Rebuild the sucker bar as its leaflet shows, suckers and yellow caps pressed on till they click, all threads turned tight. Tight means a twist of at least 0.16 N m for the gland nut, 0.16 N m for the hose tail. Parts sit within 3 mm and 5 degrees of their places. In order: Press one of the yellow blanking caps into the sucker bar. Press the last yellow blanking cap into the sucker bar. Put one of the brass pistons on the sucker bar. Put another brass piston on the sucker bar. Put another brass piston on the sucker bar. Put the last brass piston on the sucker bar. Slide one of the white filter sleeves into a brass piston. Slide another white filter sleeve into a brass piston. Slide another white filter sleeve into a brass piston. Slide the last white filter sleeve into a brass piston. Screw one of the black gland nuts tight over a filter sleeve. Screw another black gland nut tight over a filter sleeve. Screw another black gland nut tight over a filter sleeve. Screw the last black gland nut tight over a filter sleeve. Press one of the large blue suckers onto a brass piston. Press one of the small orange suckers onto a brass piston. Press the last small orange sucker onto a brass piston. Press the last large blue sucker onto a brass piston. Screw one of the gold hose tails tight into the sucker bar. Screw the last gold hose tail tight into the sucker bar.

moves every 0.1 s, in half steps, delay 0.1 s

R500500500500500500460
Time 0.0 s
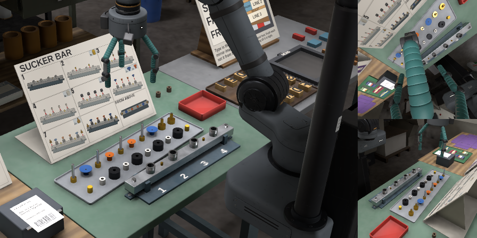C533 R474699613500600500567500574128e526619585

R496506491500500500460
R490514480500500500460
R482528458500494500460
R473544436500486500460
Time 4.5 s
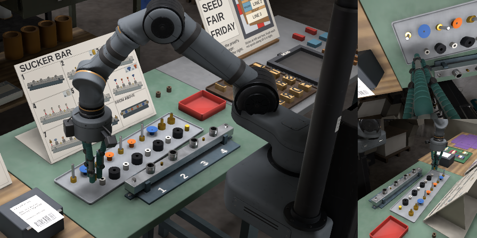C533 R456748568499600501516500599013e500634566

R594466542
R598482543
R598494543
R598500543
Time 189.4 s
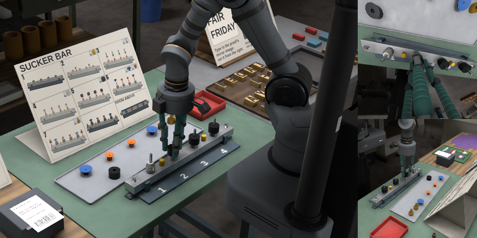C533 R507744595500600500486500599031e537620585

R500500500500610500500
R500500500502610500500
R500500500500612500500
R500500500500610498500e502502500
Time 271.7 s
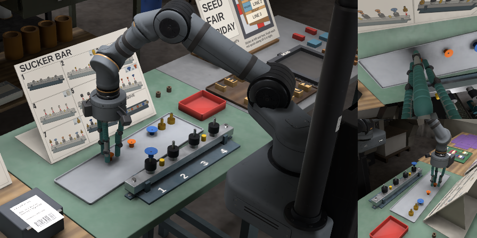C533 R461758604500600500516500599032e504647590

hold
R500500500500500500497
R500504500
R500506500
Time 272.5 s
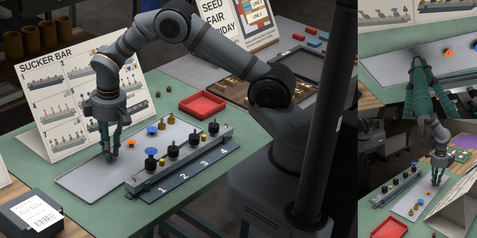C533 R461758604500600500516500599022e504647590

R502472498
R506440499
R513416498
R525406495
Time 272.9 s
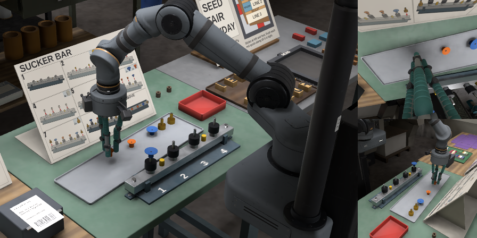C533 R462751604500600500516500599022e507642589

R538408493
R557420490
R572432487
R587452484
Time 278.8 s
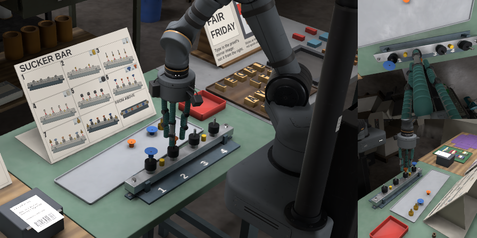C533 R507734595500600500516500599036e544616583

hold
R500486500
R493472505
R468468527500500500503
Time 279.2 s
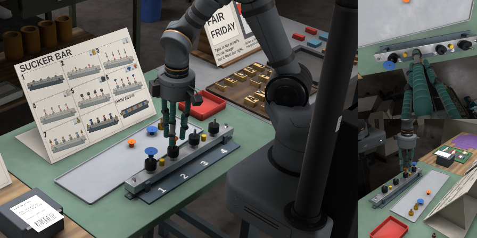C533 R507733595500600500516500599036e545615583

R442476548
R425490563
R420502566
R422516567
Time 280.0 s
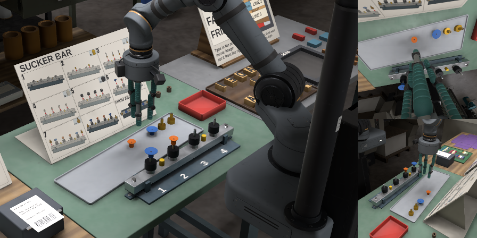C533 R482734617501600499516501599039e525629595

R478588518
R490570508
R496546501
R498522500
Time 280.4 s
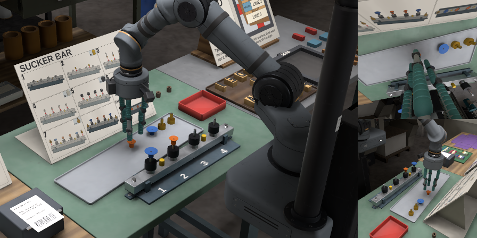C533 R476751622501600500516500599039e516641601

R500508500
hold
hold
hold
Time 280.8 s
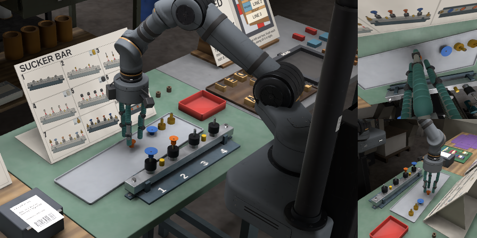C533 R476754622500600500516500599039e516642601

R502508500
R502516500
R502518500
R502516500
hold
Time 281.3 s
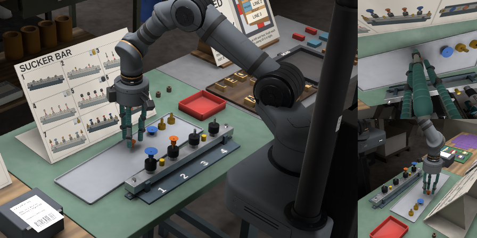C533 R476756623500600500516500599039e515644601

hold
R500500500
R500502500500500500483
hold
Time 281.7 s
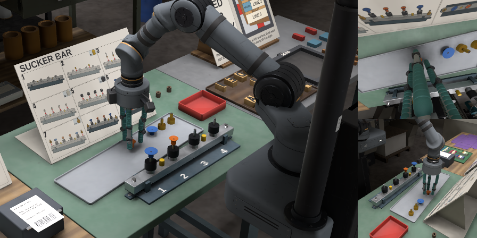C533 R476757623500600500516500599039e515644602

hold
hold
hold
hold
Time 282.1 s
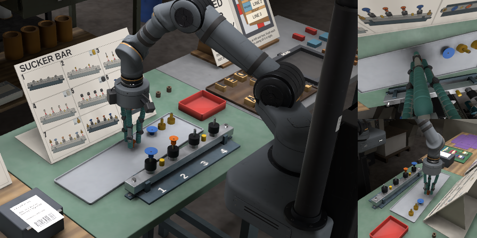C533 R476758623500600500516500599025e515644602

R500502500
R500506500
hold
hold
R500506500
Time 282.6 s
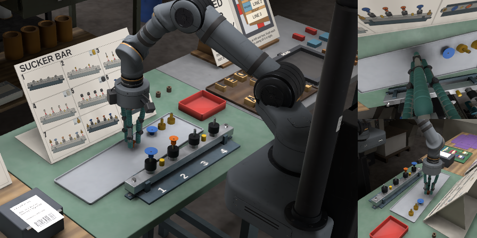C533 R476758623500600500516500599023e515645602

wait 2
R500490500
R502470500
R506438499
R513416496
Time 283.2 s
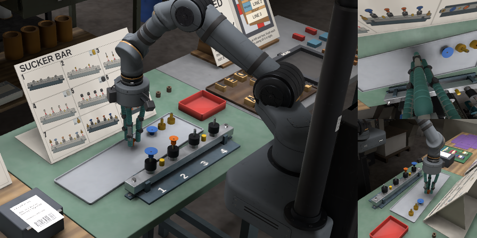C533 R476755623500600500516500599023e516643601

R525406495
R540408491
R558418486
R572432483
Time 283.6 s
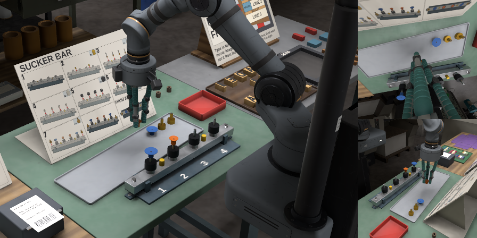C533 R482736621500600501516499599023e525630597

R587454482
R596472477
R602488477
R602498479
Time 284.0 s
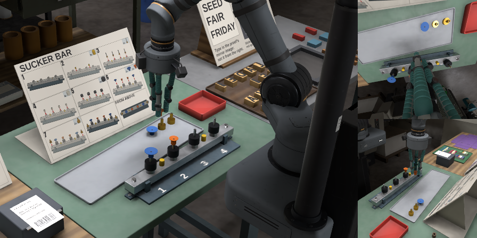C533 R499725617499600501516499599023e542618592

R596506479
R581510481
R556514486
R528516493
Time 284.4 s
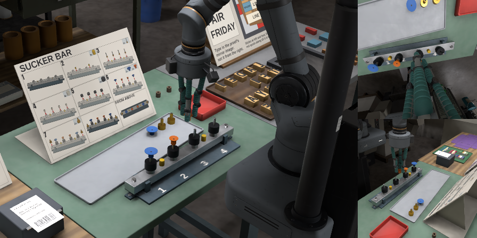C533 R517726613499600501516499599023e557613588

R509514498
R500512500e501508506
R500510500e503508505
R504508501e497504504
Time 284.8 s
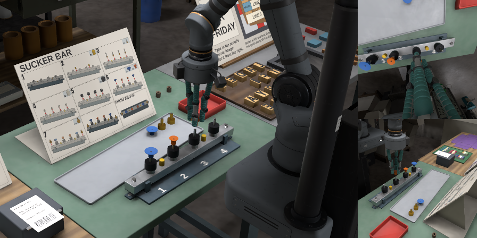C533 R522729611500600500516500599023e558614589

R500504500
hold
hold
hold
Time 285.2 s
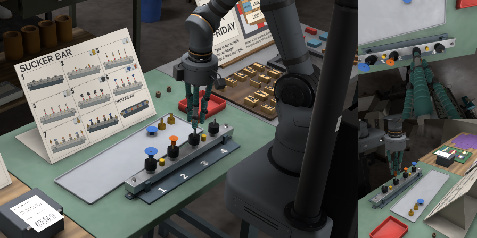C533 R523730611500600500516500599024e558614589

hold
hold
R500508500
R500516500
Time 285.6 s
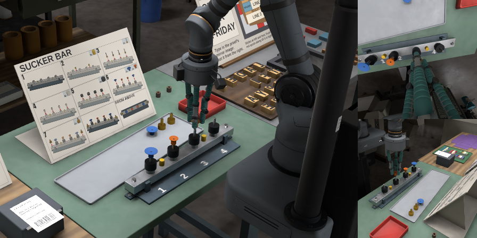C533 R523730611500600500516500599025e558614589

R500520500
R500518500
hold
hold
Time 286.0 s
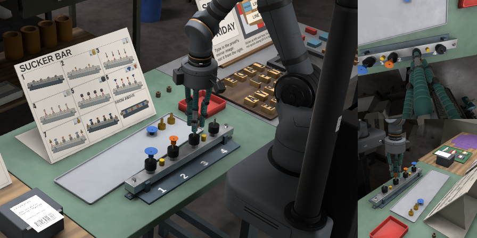C533 R523734611500600500516500599025e556615591

R500500500
hold
R500500500500500500490
R500500500
hold
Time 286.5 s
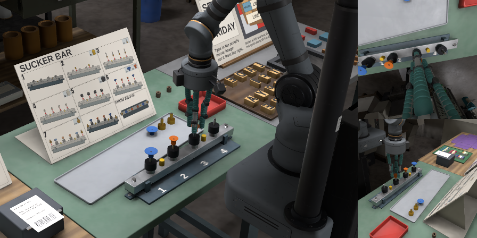C533 R523734611500600500516500599025e555616591

hold
hold
hold
hold
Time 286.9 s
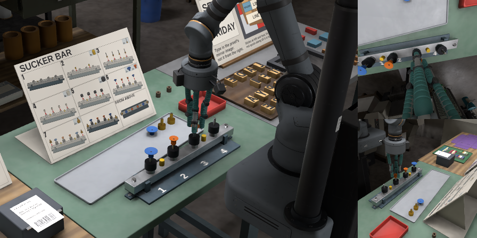C533 R523734611500600500516500599024e555616591

R500506500
R500510500
R500514500
R500518500
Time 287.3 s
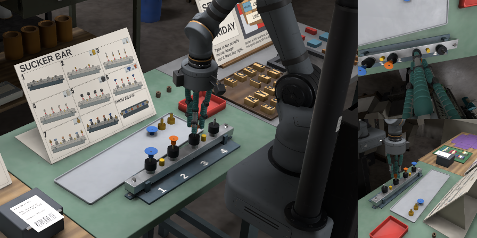C533 R523734611500600500516500599024e555616591

R500518500
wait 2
R500512500
R500506500
R500498500
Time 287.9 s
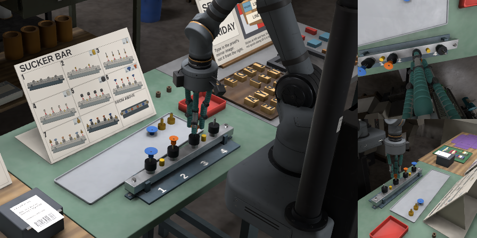C533 R523735611500600501516499599024e555616591

R500494500
hold
R500494500
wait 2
R500498500
R500500500500500500512
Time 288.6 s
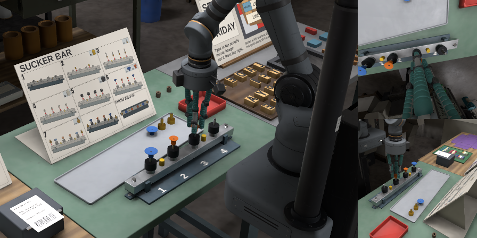C533 R523734611500600500516500599024e555616591

hold
hold
hold
hold
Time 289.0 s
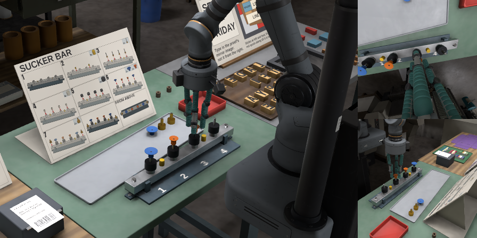C533 R523734611500600500516500599035e555616591

hold
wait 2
R500484500
R493470507500500500512
R468470529
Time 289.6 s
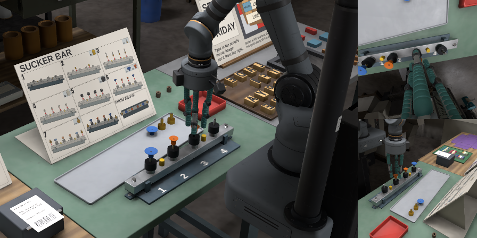C533 R523733611500600500516500599036e556615591

R441478552
R424490567
R420502570500500500500
R422514569
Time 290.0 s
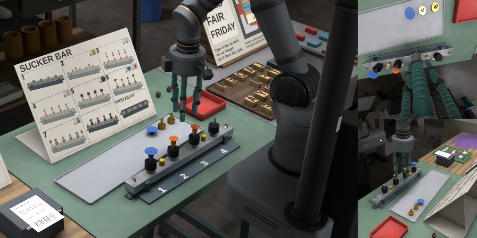C533 R512728621500600500516500599048e550618595

R425526565
R432548558
R443568552
R460584537
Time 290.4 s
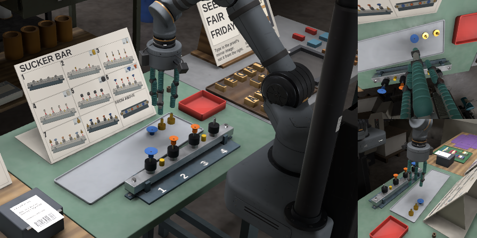C533 R499732634501600499516501599048e535629605

R476590522
R490572510
R495548503
R500524500
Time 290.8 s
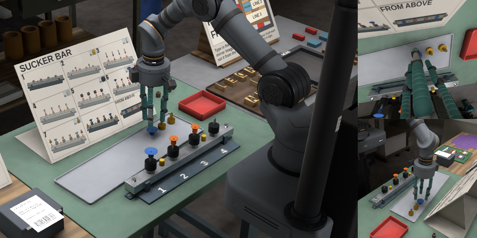C533 R491751641501600499516501599048e526641611

hold
hold
R500500500
hold
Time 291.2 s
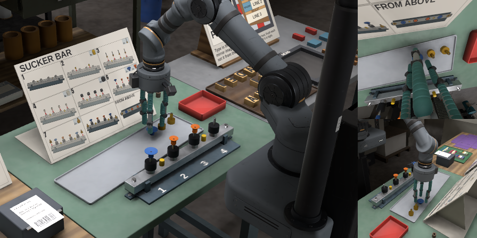C533 R491754641500600500516500599048e526642612

hold
R500510500
R500518500500500500481
R500516500
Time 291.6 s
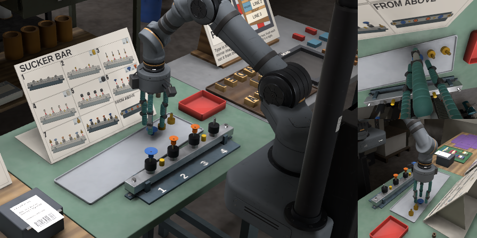C533 R491755641500600500516500599048e526643612

R500510500
R500508500
R500508500
R500510500
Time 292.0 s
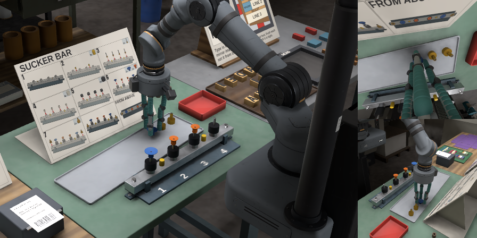C533 R491757641500600500516500599030e525644613

R500510500
hold
hold
hold
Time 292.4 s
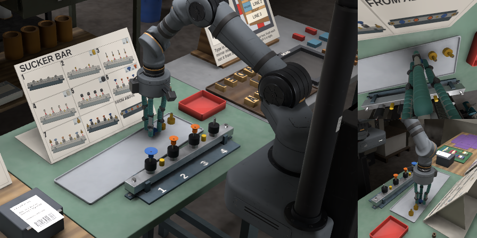C533 R491758641500600500516500599030e525645613

R500488502
R500468500
R506438499
R513414496
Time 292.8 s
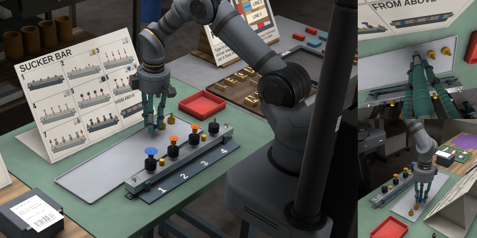C533 R491754641500600500516500599030e526643612

R528406493
R543408490
R560420485e568446474
R577434480
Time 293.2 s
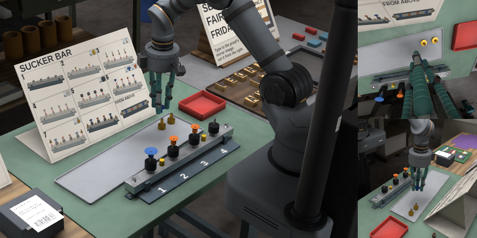C533 R498734639499600501516499599030e535630607

R592454477
R596472476
R601488474
R603498475
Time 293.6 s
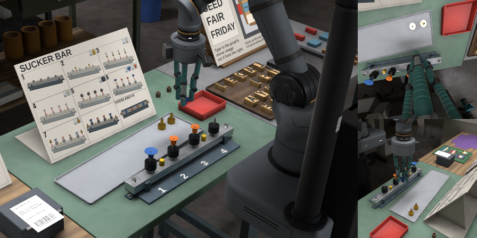C533 R517725634499600501516499599030e552620600

R596506475
R582512477
R556516484
R528516493
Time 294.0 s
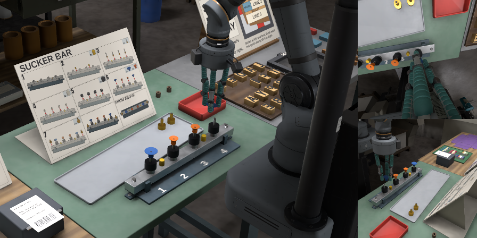C533 R536727628500600501516499599030e566614596

R509512498
R502510498
R500510500
R500510500
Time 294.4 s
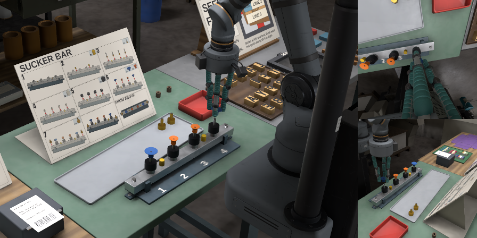C533 R538729628500600500516500599031e567615596

hold
hold
R500500500
hold
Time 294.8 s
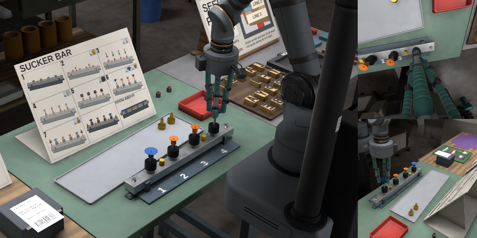C533 R538730628500600500516500599034e566615597

hold
R498502502
R498506502
R498510502
